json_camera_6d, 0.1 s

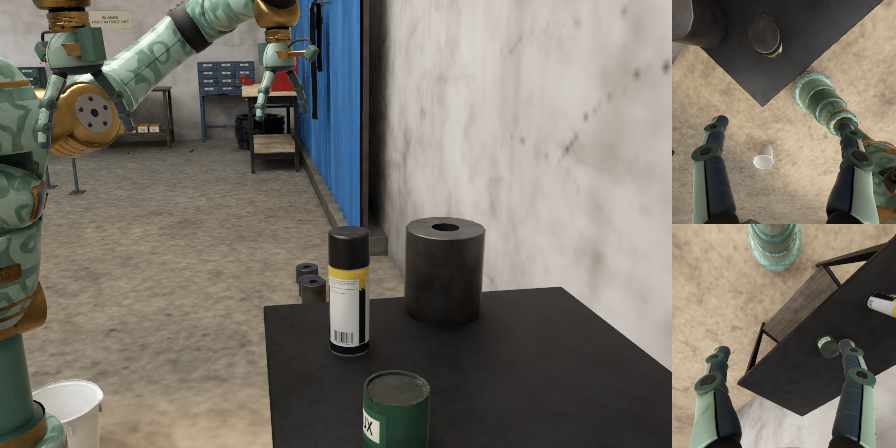R -252 -95 631, 6 95 29, 57 -28 77, 83, tips 0 -50 96, 0 49 97. L -79 -167 918, 5 97 26, -60 23 -76, 83, tips 0 50 96, 0 -49 97. Camera 478, -1 -96 -28
{"right": {"position": [-0.252, -0.095, 0.631], "rotation": [-0.820, -0.117, 0.560, 0.569, -0.278, 0.774], "gripper": 0.083, "thumb": [0.000, -0.050, 0.096], "index": [0.000, 0.049, 0.097]}, "left": {"position": [-0.079, -0.167, 0.918], "rotation": [0.797, 0.118, -0.592, -0.602, 0.231, -0.764], "gripper": 0.083, "thumb": [0.000, 0.050, 0.096], "index": [0.000, -0.049, 0.097]}}

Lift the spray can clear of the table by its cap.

{"right": {"position": [-0.231, -0.073, 0.661], "rotation": [-0.858, 0.024, 0.513, 0.463, -0.394, 0.794], "gripper": 0.083, "thumb": [0.000, -0.049, 0.096], "index": [0.000, 0.049, 0.097]}, "left": {"position": [-0.074, -0.149, 0.930], "rotation": [0.785, 0.000, -0.619, -0.602, 0.233, -0.764], "gripper": 0.083, "thumb": [0.000, 0.050, 0.096], "index": [0.000, -0.049, 0.097]}}
